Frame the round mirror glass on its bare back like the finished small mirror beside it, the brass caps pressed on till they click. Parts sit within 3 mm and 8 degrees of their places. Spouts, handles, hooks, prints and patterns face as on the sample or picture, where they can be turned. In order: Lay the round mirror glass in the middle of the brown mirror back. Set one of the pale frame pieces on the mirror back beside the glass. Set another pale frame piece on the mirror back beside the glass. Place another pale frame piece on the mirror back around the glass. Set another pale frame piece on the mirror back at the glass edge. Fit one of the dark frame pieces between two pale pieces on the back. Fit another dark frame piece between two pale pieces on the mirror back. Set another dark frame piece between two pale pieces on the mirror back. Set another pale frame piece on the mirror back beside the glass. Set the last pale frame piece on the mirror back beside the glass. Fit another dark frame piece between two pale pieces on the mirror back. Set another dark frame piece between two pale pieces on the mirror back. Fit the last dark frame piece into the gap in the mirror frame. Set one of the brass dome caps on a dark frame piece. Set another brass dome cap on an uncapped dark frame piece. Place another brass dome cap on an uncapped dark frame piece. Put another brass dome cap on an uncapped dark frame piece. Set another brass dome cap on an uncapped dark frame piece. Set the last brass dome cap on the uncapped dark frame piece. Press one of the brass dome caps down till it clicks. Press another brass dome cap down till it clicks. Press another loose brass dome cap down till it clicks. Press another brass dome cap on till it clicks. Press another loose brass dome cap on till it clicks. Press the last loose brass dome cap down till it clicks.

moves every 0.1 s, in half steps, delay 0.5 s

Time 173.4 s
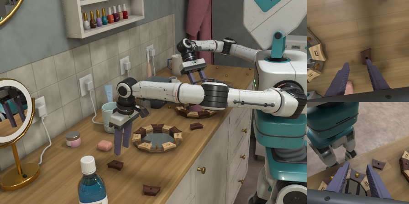C523 R553651610530576443411500454047e595613687 L456668515480597511451500413046e539601478

hold
hold
L500514500
L500528500
L498538499
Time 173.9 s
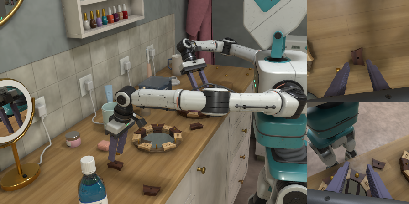C523 R553651610530576443411500454047e595613687 L453670513476596513452500412046e540603476

L498538499500498500500
L500532500
L500524500
L500512500
hold
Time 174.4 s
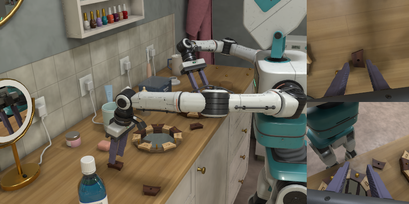C523 R553651610530576443411500454047e595613687 L453674513476596513452500412046e539604476

hold
L500500500500500500492
hold
hold
hold
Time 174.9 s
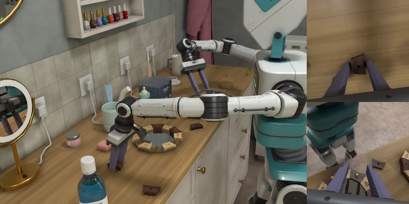C523 R553651610530576443411500454047e595613687 L453681513476596513453500412046e539607476

hold
L500500500500500500492
hold
L500500500500500500492
hold
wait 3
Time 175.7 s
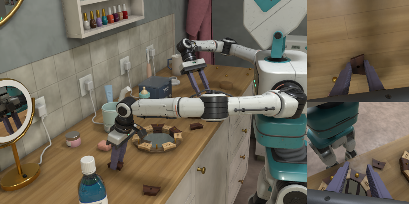C523 R553651610530576443411500454047e595613687 L453681513476596513453500412033e539607476

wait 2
L500496500
L502480501
L503460507500502500500
L512444519500510500500
L520436536498518499500
L532442551498524499500e507464507
L539456565499530497500
L542472569501534498500
L542484569501534498500
L540490568500534500500
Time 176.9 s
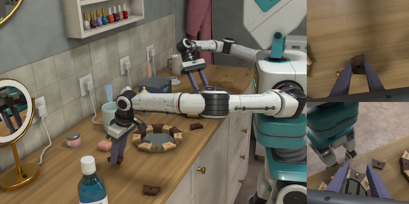C523 R553651610530576443411500454047e595613687 L454673515476596514450500413033e540604476

L540498568500534500500
L539512565503534499500
L535524557503530499500
L523532538502518501500
L510532521502508501500
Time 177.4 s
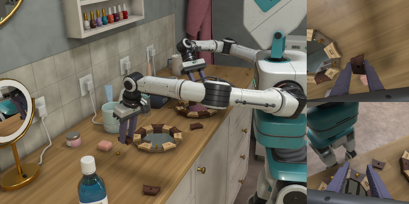C523 R553651610530576443411500454047e595613687 L464662531481596519428500431033e540597478

L503520507
hold
hold
hold
L501508498498498499500
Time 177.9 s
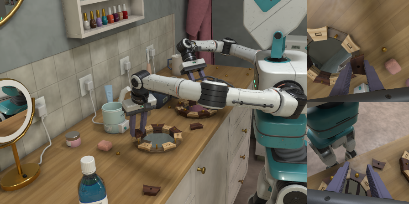C523 R553651610530576443411500454047e595613687 L473666547487596524412500453033e539599481

L501516498
L500518500
L500518500
L502520501
L500520500500498500500
L500520500
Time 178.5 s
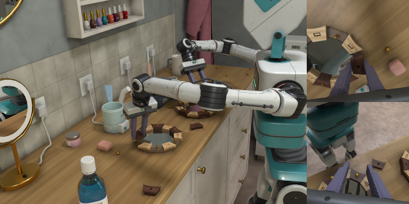C523 R553651610530576443411500454047e595613687 L474669548487596524412500453033e539600481

L500518500e499502502
L500512500e498500503
Le500500500
L500502500
hold
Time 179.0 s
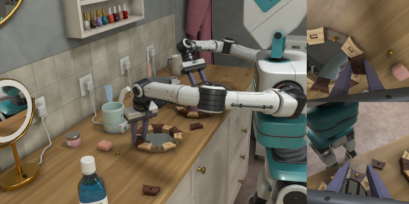C523 R553651610530576443411500454047e595613687 L474675548487596524412500453033e538603481

L500502500500500500513
hold
hold
hold
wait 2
L500496500
